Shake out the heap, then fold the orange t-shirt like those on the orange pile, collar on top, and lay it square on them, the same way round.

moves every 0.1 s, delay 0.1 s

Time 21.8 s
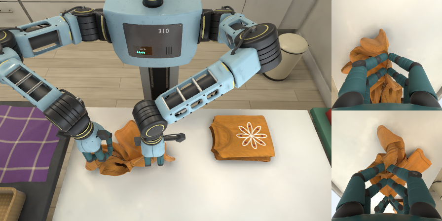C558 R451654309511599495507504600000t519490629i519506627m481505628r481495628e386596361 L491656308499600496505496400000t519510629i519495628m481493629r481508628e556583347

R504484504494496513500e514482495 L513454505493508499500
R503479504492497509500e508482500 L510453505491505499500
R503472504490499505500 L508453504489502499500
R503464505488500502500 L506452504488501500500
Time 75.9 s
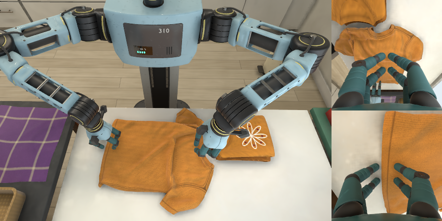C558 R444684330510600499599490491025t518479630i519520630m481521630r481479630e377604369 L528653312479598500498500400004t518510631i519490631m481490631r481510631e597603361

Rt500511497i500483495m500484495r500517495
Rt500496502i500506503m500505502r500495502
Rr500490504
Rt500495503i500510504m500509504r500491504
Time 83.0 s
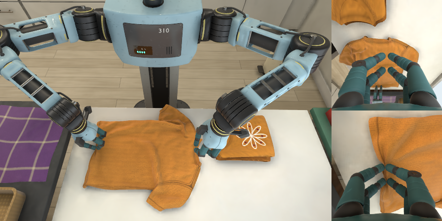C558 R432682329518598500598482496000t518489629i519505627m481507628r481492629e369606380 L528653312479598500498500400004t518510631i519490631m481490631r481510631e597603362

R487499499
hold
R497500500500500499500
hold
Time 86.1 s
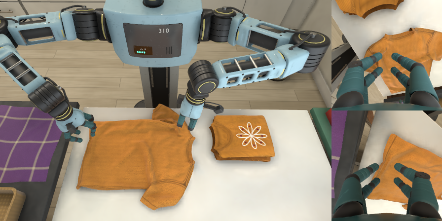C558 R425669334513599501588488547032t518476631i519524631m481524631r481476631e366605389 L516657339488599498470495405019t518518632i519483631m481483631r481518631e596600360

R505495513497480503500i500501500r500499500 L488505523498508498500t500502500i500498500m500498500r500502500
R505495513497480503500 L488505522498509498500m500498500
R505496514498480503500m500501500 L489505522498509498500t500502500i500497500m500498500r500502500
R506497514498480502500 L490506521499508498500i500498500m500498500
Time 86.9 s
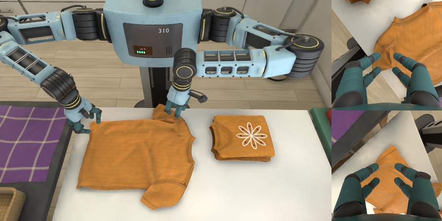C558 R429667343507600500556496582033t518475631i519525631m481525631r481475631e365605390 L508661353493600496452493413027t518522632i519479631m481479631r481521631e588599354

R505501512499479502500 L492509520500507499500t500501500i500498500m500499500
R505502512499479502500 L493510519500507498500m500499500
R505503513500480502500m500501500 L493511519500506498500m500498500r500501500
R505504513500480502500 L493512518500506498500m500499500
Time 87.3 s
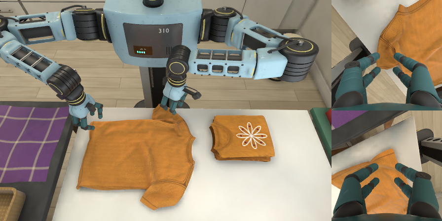C558 R430668346504600500535499594034t518475631i519525631m481525631r481475631e365605389 L505664360495600496445494417029t518522632i519477631m481478631r481522631e583599351

R505505513500480502500 L494512518500506499500t500501500i500499500m500499500r500501500
R505505513499481502500e501498498 L495512517500506499500m500499500
R505505512499482502500e502496497 L495511515500506499500
R504504510499485502500 L496509511500505499500
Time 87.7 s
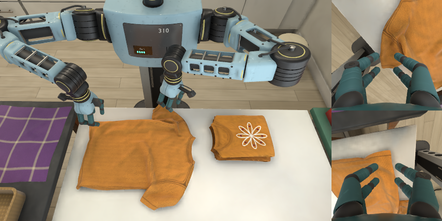C558 R432670350501600500512500599035t518475631i519525631m481526631r481475631e366605389 L503669365496600496439495421031t518523632i519476632m481476631r481523631e578600348

R503504508500489501500 L497507508
R502502505500494501500 L498504505500502499500
hold
hold
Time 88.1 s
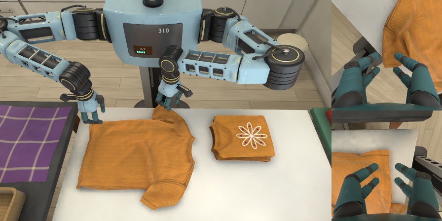C558 R432671352500600500503500600035t518475631i519525631m481526631r481475631e366605388 L502671367497600496437495423031t518523632i519476632m481476631r481523631e575601346

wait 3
R500502501t500501500i500499500m500499500r500501500 L502503500m500501500
R499506501t500503500i500497500m500496500r500503500 L503506500t500498500i500502500m500502500r500499500e502499501
R498512501t500505499i500494499m500494499r500506499 L505511499501501500500
R498517501t500505500i500496500m500496500r500504500 L506515499501502500500t500498499
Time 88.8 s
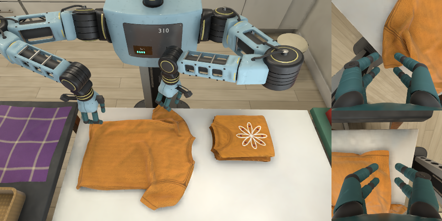C558 R432672352500600500503500600031t518476631i519524631m481524631r481476631e366605388 L503672367497600496436496423029t518523632i519477631m481477631r481523631e575601346

R498521502499500500500i500496500m500496500r500504500 L507519500501503500500t500495498i500507498m500506498r500493498
R498522502t500505498i500493498m500492498r500507498 L506521501t500498500i500502500m500502500r500497500
R499522503498500500500t500501500i500498501m500498501r500502501 L504522502500502500500i500501500
R499520504t500505498i500494498m500494498r500506498 L502521502
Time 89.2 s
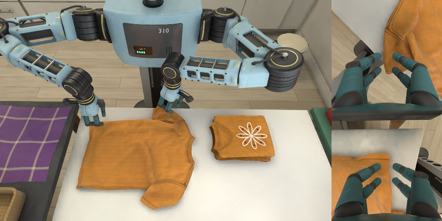C558 R431679353500600499503501600020t518482630i519518630m481518630r481482630e366608388 L505678367497600498434497425022t518519631i519481631m481481631r481519631e576605346

R500516503t500498501i500502501m500502501r500498501 L501517501r500501500
R500512502t500499501 L501512501
R501507501 L501507501
Rt500498501r500498501
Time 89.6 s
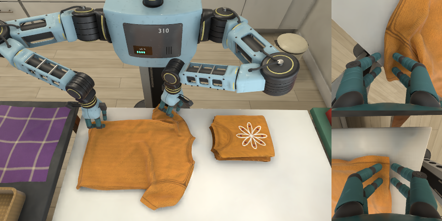C558 R431684353500600498502502600019t518483630i519518631m481518631r481483630e366609388 L505684367498600498434497425023t518520631i519480631m481480631r481520631e576608346

Rt500497501
Rr500497501
Rt500496501
Rt500496502r500497502 Lt500501499
Rt500500501i500497499m500496499r500501500 L500500500t500497499i500503499m500503499r500497499
R500503500t500505498i500489496m500489496r500509497 L499500499t500494498i500508498m500509498r500492498
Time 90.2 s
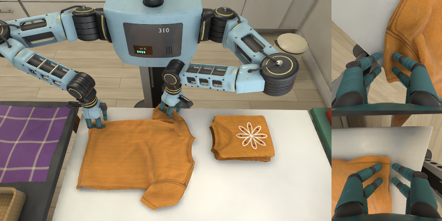C558 R431684353500600497503503600020t519483630i519519631m481519631r481482630e366609388 L505684367497600497434496425023t518520631i519480631m481480631r481520631e576608346

R500504499t500512495i500479491m500478491r500520492 L498500499t500488496i500517494m500517494r500483494
R500504499t500518492i500472486m500472485r500528486 L498500498t500482493i500526488m500526488r500474488
R500503499t500516493i500475486m500475486r500525486 L498500499t500481491i500528484m500528484r500472484
R500502499t500514494i500479488r500524486 L499500499t500485493i500521487m500522487r500478487
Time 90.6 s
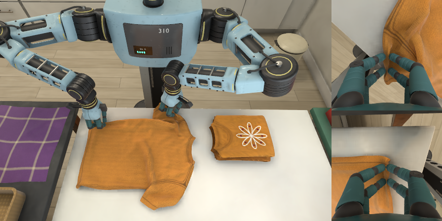C558 R431685352500600498502502600000t519490627i519506626m481507627r481491627e366609387 L504685366498600498434497425000t518509628i519493627m481492627r481508627e575608345

R500503499t500514494m500477486 L498501499t500485493i500523487m500523487r500477487
R500503498 L498501498t500484493i500523486m500523486
R500503498t500515493i500478487m500476486r500525486 L498501498m500524486r500476486
R500504498 L499501498t500484492i500524485
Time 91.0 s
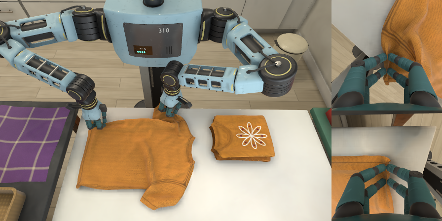C558 R431685352500600498502502600000t519491627i519507627m481507627r481491628e366609387 L504685366498600497434496425000t518509628i519493628m481492628r481508628e575608345

R500504498 L499501499m500525485
Ri500477487r500525485 Lt500483492i500525485r500475485
hold
hold
Lt500483491
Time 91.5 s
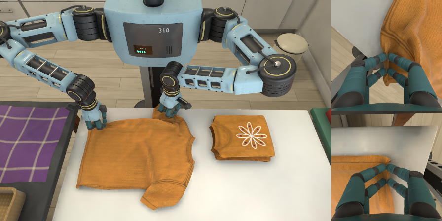C558 R431685351500600498502502600000t519491627i519507627m481508628r481492628e366609386 L503685365497600497434496425000t518508629i519493628m481492628r481508628e574608345

L500501500i500526484m500526484
Rm500475485
hold
L500500499
R500502499501500500500 L500497498502498500500
R500499499503500500500 L500492497504496501500
R500495498504500500500 L500485495506494502500
R500491497506500500500i500477486 L500480493508492503500
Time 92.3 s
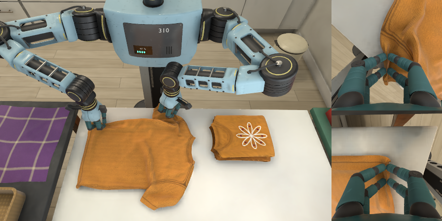C558 R431684351500600500502500600000t519491628i519506627m481508628r481492628e367609386 L503683364497600501437499423000t518508629i519493628m481492628r481508628e576608346

R500488497506500500500 L501478490510490504500
R500488496507500499500t500516493 L501479489511488504500
R500489495507500500500 L502482487510485504500
R501491494507499500500t500516492r500526484 L502484486509483504500
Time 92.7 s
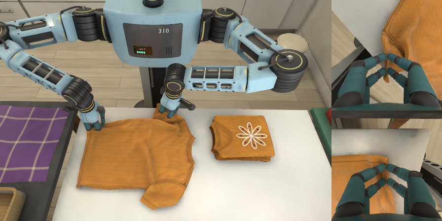C558 R431681349500600508502492600000t519491628i519507628m481507628r481492628e367607384 L503676361491599512447506415000t518508629i519493628m481493628r481508628e583607349

R501492493507499500500i500476485m500474484 L502485484508482505500
R501493492507499500500t500516491 L502486483507482505500
R500493491507500500500 L502487482507482505500
R500494490507500500500 L502489481507482504500e511498508
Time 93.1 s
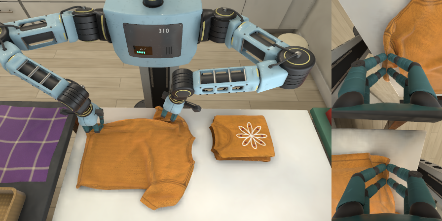C558 R431678347500599516501484599000t519491628i519507628m481507628r481491628e370605380 L504671355483597518466512407000t518508629i519493628m481493628r481508628e588607353

R500495490507500500500t500516492 L502491481507482504500
R500497489506499500500 L502492481507482504500
R500498490506499500500 L503495481507482504500
R500498490507499500500 L502497481507482503500
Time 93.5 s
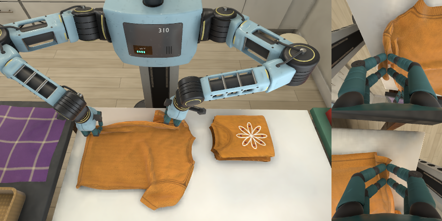C558 R431677343500597524501476597000t519491628i519507628m481507628r481491628e372604375 L504668348474594522486519403000t518508629i519493628m481493628r481508628e592607355

R500499490508499500500 L502499480508482501500
R500500490508499500500 L501501480510483499500r500474484
R500501491508499500500 L501503480511484498500
R500502491508499500500 L501505480511484498500
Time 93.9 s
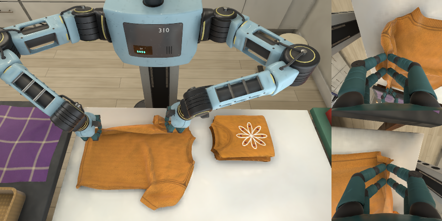C558 R431677340500594534500466594000t519491628i519507628m481507628r481491628e376604370 L504668341469591527506530405000t517508629i519493628m481493628r481508628e591609355

R500502490508499500500 L501507480511484497500
R501502490508499501500 L501508480511484497500
R501502490508498501500 L501509481512484497500
R500502491508499500500 L501509481511484497500
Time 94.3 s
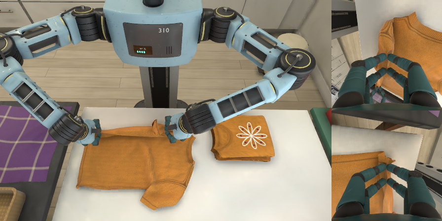C558 R431678336499590543498457590000t519491628i519507628m481508628r481492628e380605365 L504671334466588533524542413000t517508629i519493628m481493628r481507628e589611353

R500504491508499500500 L502510481511484496500
R500505491509499500500 L501512482511485495500
R500506491509499501500 L501515483511486494500
R500506491508500501500 L501516484511488494500
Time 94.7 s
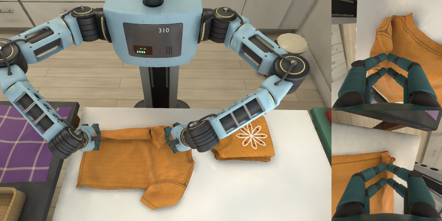C558 R430679333498585553497447585000t519491628i519507628m481508628r481492628e385607360 L505675328465585539542552425000t517508629i519493628m481493628r481507628e585613350

R500506494507500500500 L501515487509490495500
R500505496505500500500 L501512491506493496500
Rr500526484 L501507496503495498500
R501501500
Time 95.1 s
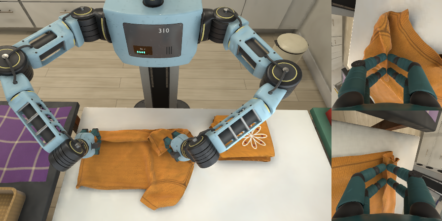C558 R430681331498581558498442581000t519491628i519507628m481508628r481492628e389609357 L505679324465583544551556435000t517508629i519493628m481493628r481507628e581616348

hold
hold
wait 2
R500500500501500500500 L500500500501500500500
R500500498502500500500 L500501499
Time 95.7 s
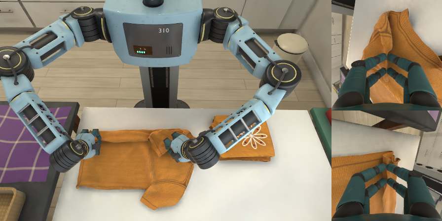C558 R431681331498581559498441581000t519491628i519507628m481508628r481492628e389609356 L505679324465583543552556435000t517508629i519493628m481493628r481507628e581616348

R500500496503500500500 L501502498502500501500
R500501495503500500500 L502503497502500502500
R500501494503500500500t500516492 L502503496503500503500
R500501494503500500500 L502503496503500503500
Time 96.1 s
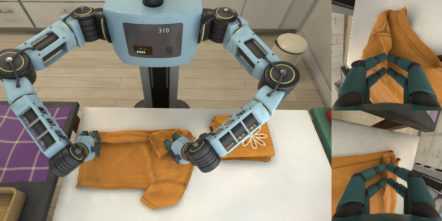C558 R431681329498579561497438579000t519491628i519507628m481508628r481492628e391610355 L505680322463581546551559437000t517508629i519493628m481493628r481507628e580617348

R500501495503500500500 L501502497
R500501496 L501502498502500501500
R500500498502500500500i500475484
hold
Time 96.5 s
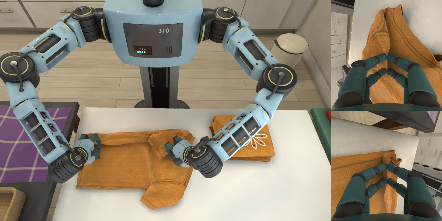C558 R430682327499577564497436577000t519491628i519507628m481508629r481492628e394611353 L506681321462579548549561438000t517508629i519493628m481493628r481507628e579619347

hold
hold
R500499500t500515493i500477486m500476485r500524486 L501499501t501485492i500523486m500523486r500477486
R500499499t500513494i500479488m500478487r500522488 L501498500t501487494i500520489m500520489r500480489
R500498497t500509497i500485493m500484492r500516493 L502498498t501491496i500514493m500514493r500486493
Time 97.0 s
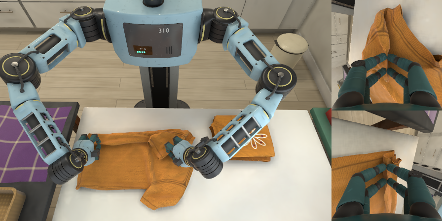C558 R430682327499576565497435576000t519491628i519507628m481508629r481492628e394612353 L506681321462579548549561439000t517508629i519493628m481493628r481507628e579619347

R500497496t500499500i500499499m500498499r500502499 L503497497t501501500i500501499m500501499r500499499
R500497495t500492502i500509502m500508502r500492502 L504497496t501508502i500492502m500492502r500508502
R501496493t500490503i500512503m500511503r500489503 L506496494t501510503i500489503m500489503r500511503
R501496491i500512503m500512502r500489502 L507496493t501510502i500488503m500488503r500512503
